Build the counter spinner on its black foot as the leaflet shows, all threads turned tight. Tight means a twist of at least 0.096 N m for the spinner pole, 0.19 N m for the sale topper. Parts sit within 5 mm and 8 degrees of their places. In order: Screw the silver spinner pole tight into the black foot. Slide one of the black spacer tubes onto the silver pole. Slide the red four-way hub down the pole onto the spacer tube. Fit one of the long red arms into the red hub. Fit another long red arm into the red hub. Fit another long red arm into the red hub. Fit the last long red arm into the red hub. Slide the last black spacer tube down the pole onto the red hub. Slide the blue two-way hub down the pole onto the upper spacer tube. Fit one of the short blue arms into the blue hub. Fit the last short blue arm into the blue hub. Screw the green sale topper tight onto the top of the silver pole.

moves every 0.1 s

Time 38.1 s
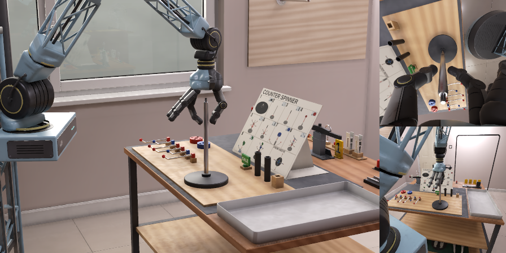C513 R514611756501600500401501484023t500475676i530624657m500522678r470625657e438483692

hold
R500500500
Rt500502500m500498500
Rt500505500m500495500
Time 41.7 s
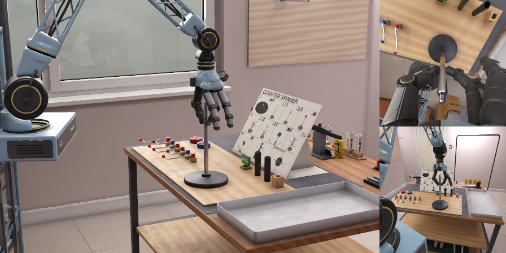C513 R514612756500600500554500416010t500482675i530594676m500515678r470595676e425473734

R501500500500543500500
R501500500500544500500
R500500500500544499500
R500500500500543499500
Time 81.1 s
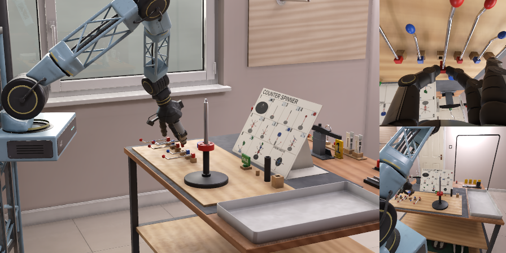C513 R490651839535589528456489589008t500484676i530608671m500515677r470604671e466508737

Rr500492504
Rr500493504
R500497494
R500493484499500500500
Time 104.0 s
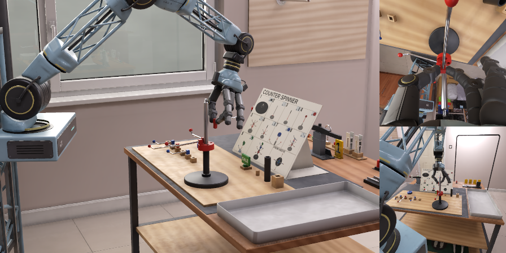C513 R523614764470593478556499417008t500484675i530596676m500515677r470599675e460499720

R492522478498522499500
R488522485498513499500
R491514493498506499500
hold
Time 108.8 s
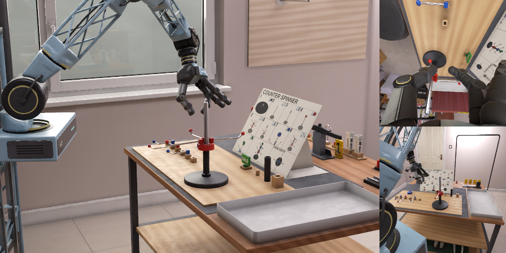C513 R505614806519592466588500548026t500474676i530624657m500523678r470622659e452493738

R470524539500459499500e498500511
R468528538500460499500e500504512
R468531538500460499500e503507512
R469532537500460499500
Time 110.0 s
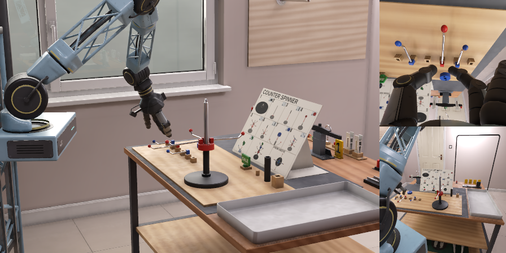C513 R474645847540590516460501592026t500474676i530624657m500523678r470622659e458504752

hold
hold
hold
R504503501
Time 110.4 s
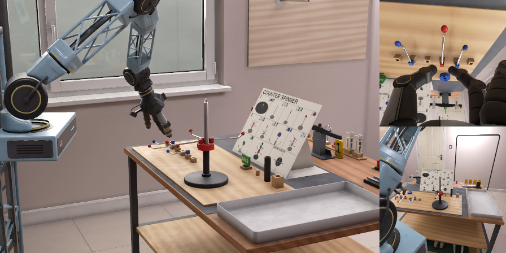C513 R474645847539590517460500592026t500474676i530624657m500523678r470622659e459504752

R508507503
R513513505
R516517507
R518520508
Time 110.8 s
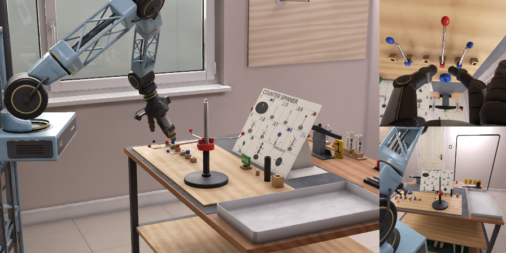C513 R479650849539590517460500592026t500474676i530624657m500523678r470622659e462509754

R517521507
R512518504e510517505
R507513502t500501500m500498500r500503498e508513503
R503507501t500504500m500495500
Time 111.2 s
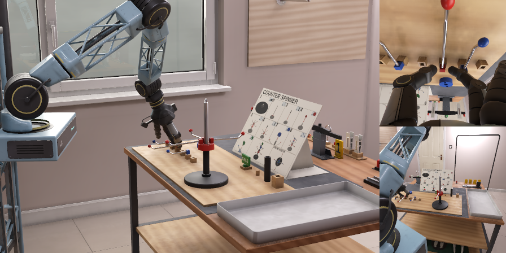C513 R485658852539591517460500592025t500474676i530624657m500523678r470623659e466516757

R501501501501501499500
Rt500504500m500495500
R500500499500500500500t500504500m500495500
R500500499t500504500m500495500
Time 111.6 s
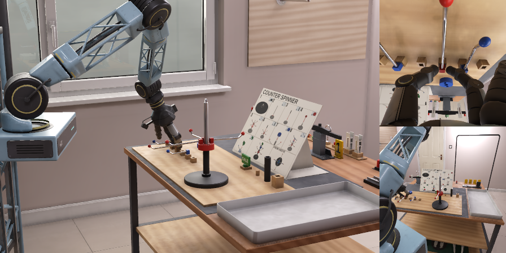C513 R485659852540590517461500592015t500479676i530624657m500517678r470624657e466517757

Rt500504500m500495500
Rt500504500m500499500
Rt500506498i500499501m500490496r500498502
Rt500512495i500495504m500479490r500493506
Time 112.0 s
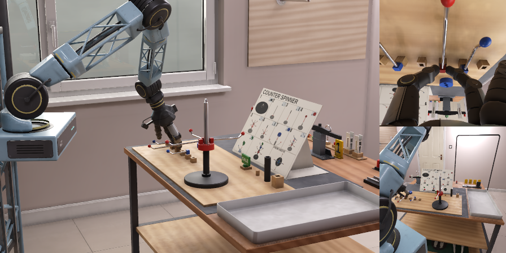C513 R485659852540590517461500592010t500482676i530624657m500515679r470624657e466517757

R500499500t500517492i500491507m500471485r500493506
R500492500i500492506r500492506
R499484500t500518492i500492506m500472486r500492506
R499480499i500492505r500492506
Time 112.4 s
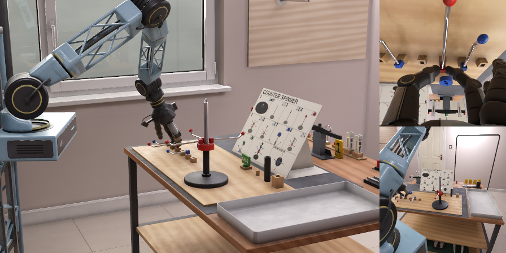C513 R485655852540590517461500592008t500483675i530615665m500514678r470615665e465514756

R500482499i500492505r500492505
R501490500i500492505r500492505
Ri500492505r500492505
R500500500i500492505r500492505
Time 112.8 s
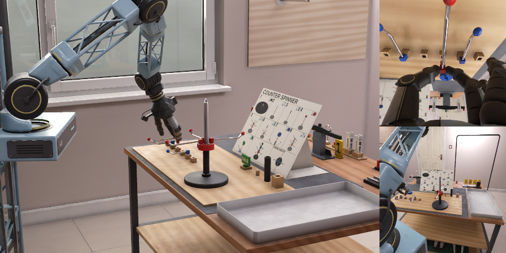C513 R485651852540590517461500592008t500483675i530605671m500514678r470605671e463511754

Ri500491504r500492504
hold
Ri500495502r500496502
R501497497500503500500r500497501
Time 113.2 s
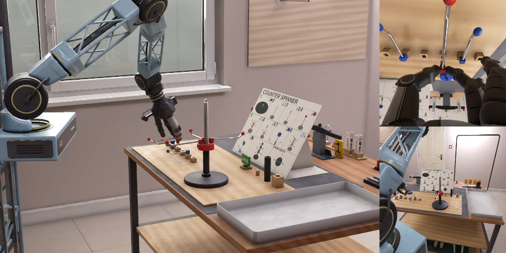C513 R485651852540590517461500592008t500483675i530596675m500514678r470597675e463511754

R504491491500510500500e497496497
R508483482500521501500e494490495
R513474473500532501500e489484495
R516468467500539501500e487482494
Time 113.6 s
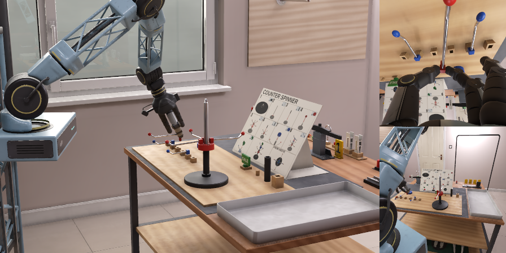C513 R488644844542591505489499599008t500483675i530595676m500514678r470595676e460507752

R517467464499542501500e488484493
R519466464499543501500e490486492
R519466464500543501500e492487491
R519466463500543501500e494489489
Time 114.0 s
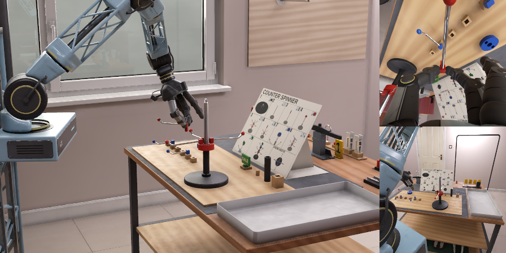C513 R496630828536591481550498587008t500483675i530595676m500514678r470595676e456500748

R520466462500543501500e495491489
R521469461500543501500e497493488
R522472461500543501500e500496487
R523477460500543501500e504499487
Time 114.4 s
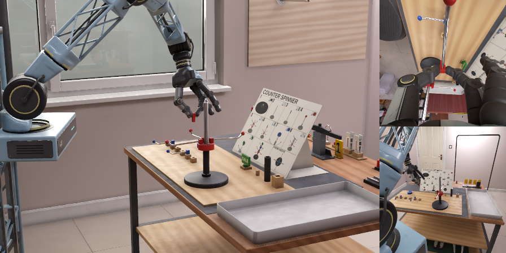C513 R504616811516592465592499540008t500483675i530595676m500514678r470595676e454496742

R525483459499543501500e507502486
R526489458499543500500e509505485
R526495458500542500500e511508483
R526499458500542500500e512509481
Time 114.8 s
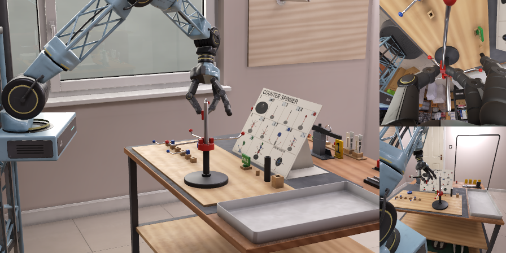C513 R514611793492593463597499476008t500483675i530595676m500514678r470595676e458498735

R525500458500542500500e511508480
R523500460500542500500e510508479
R520499462500541500500e509507478
R519500465500541500500e507505477
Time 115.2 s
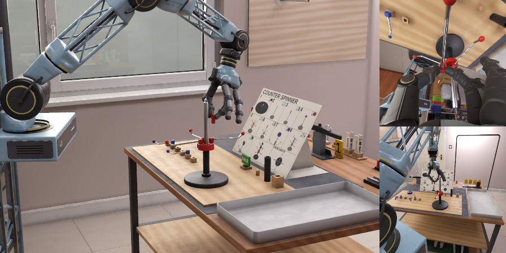C513 R523611776471593476564500423008t500483675i530595676m500514678r470595676e462501726

R517500466500542500500e504502476
R513500467500542500500e500498475
R508499468500541500500e495493474
R503499470500541500500e489488474
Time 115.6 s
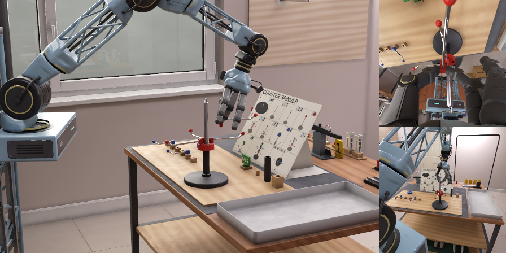C513 R529611762462592498506500400008t500483675i530595676m500514678r470595676e462500715

R498500472500542500500e483483474
R493500474500542500500e477479476
R488499475500542500500
R484504480500541500500
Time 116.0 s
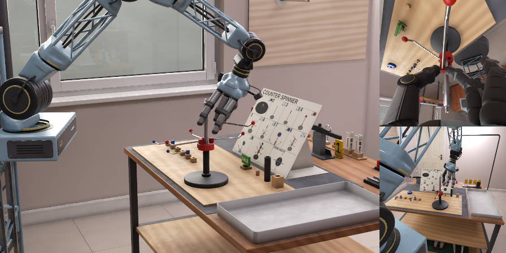C513 R526611751468592521445500417008t500483675i530595676m500514678r470595676e453492705

R479512488499540500500
R478520497499534501500
R480523504499526502500
R486519505499516502500e495497500
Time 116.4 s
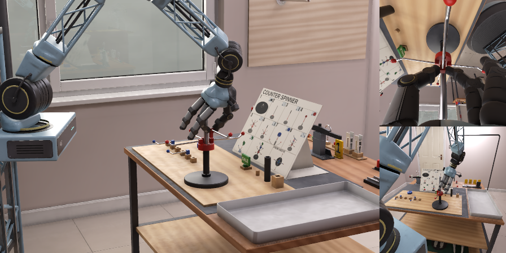C513 R518619750481592534411498455008t500483675i530595676m500514678r470595676e443484704

R493509503499506501500
hold
hold
hold
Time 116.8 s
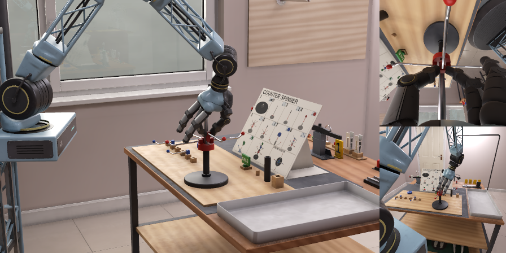C513 R516621750482592534408497460008t500483675i530595676m500514678r470595676e443484704

hold
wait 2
R500503501500501500500
R500506501500502500500
R500508501
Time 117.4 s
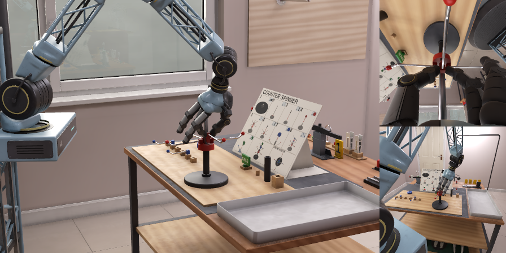C513 R516623751482592534408497461008t500483675i530595676m500514678r470595676e444484704

R500508500
R500506500
R500504500
hold
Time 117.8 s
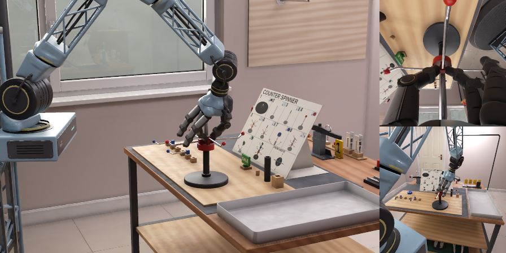C513 R516625751483592535408497461008t500483675i530595676m500514678r470595676e445486704

hold
hold
R500502500
R500504500
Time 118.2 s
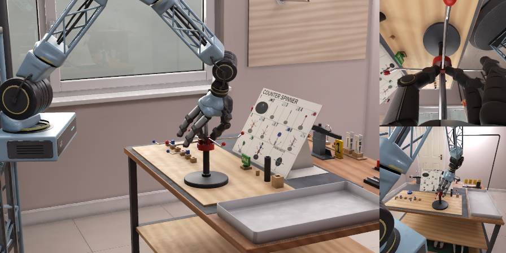C513 R516626751483592535408497461008t500483675i530595676m500514678r470595676e445486704

R500506500500499500500
R500505501t500513495m500478490
R500503501t500504498m500492497
R500501500t500499500m500501500
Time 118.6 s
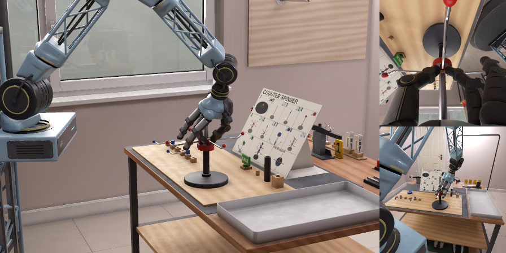C513 R517628751482592534408497460008t500483675i530595676m500514678r470595676e447487704

hold
Rt500499500
Rm500500499
Rt500497500m500502500
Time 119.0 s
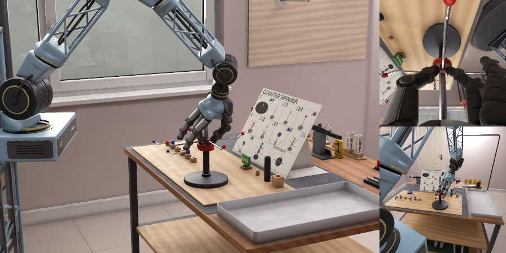C513 R517628751482592534408497460012t500481675i530595676m500516678r470595676e447487704

Rt500493500i500510495m500508500r500510495
Rt500492500i500519489m500508500r500519489
Rt500495500i500520488m500505500r500520488
R500499500t500499500i500518488r500518488
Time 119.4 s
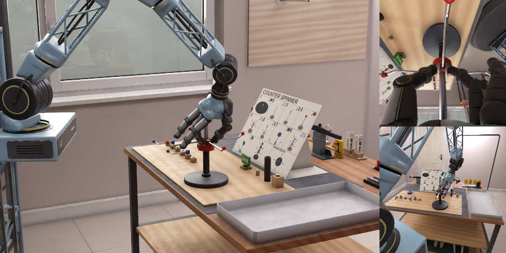C513 R517628751482592534408497460026t500474675i530611667m500524678r470611667e447487704

R501494498i500512491r500511492
R503488496500499500500t500498500i500508494m500503500r500508494
R507480494499497499500t500494500m500506500
R514475493498493499500i500502498
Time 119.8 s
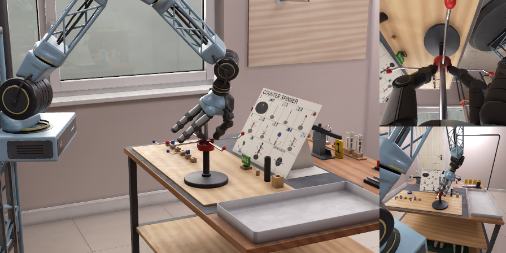C513 R518623749482592534409497459030t500472675i530624658m500526678r470624658e445485704

R529476499495482497500r500501499
R544484505493471494500i500501499e524518514
R552502510492466492500e535528516
R552518510492464491500i500503497e538534518
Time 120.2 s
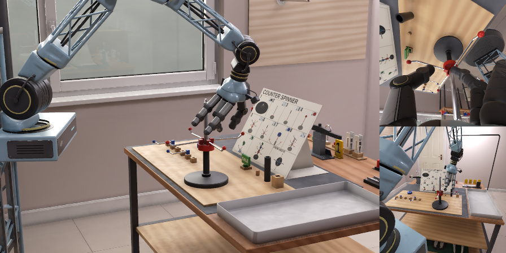C513 R534617750480596518430499428038t500468676i530622659m500529678r470625657e453492709

R552529510493464489500i500503497e536536518
R552533510495464488500i500503497
R550533509497464488500i500505496
R548532508499466488500
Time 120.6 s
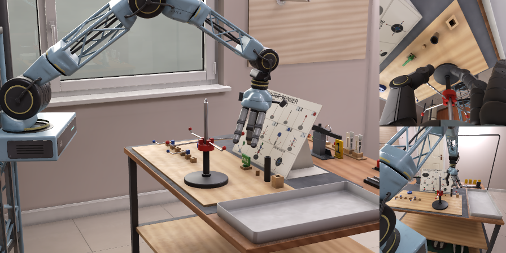C513 R557629753490599502477499403038t500468676i530622659m500529678r470625657e468508716

R537526507500474489500i500503497
R524517504500482492500
R512508502500491495500
hold
